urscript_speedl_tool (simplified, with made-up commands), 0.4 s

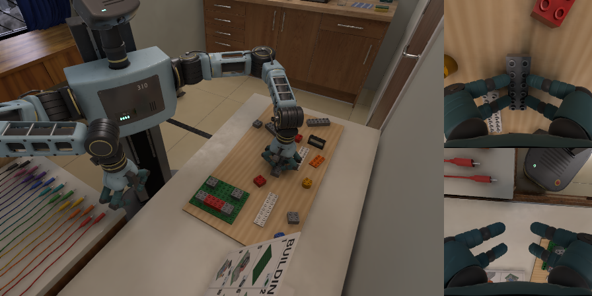R -269 575 403, 0 100 0, 46 0 89, 32, tips 19 -24 109, 19 24 109, -19 24 109, -19 -24 109. L 199 673 599, 0 100 0, -86 0 50, 20, tips 19 18 109, 19 -18 109, -19 -18 109, -19 18 109. Base. Camera 1451, -1 69 72, 100 2 0

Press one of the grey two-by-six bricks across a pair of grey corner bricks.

right: speedl(in_tool([0.000, 0.001, 0.000, 0.00, 0.00, 0.00]), a=5)
right: rq_move(181)
right: set_thumb([0.000, 0.000, 0.000])
right: set_index([0.000, 0.000, 0.000])
right: set_middle([0.000, 0.000, 0.000])
right: set_ring([0.000, 0.000, 0.000])
left: speedl(in_tool([0.057, 0.021, -0.080, 0.00, 0.00, 0.00]), a=5)
left: rq_move(244)
left: set_thumb([0.000, 0.000, 0.000])
left: set_index([0.000, 0.000, 0.000])
left: set_middle([0.000, 0.000, 0.000])
left: set_ring([0.000, 0.000, 0.000])
set_base([0.000, 0.000, 0.000])
